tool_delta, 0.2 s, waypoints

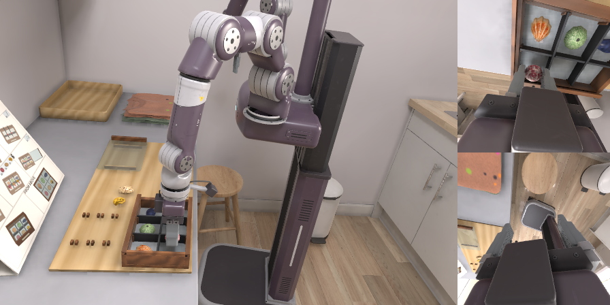R 32 412 1525, 0 100 0, 88 0 48, 94. L -71 612 666, 0 100 -3, -7 3 100, 35. Base. Camera 1488, 6 47 88, 99 -12 0

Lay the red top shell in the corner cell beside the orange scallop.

R500500500500500499500 L500501522500500500497
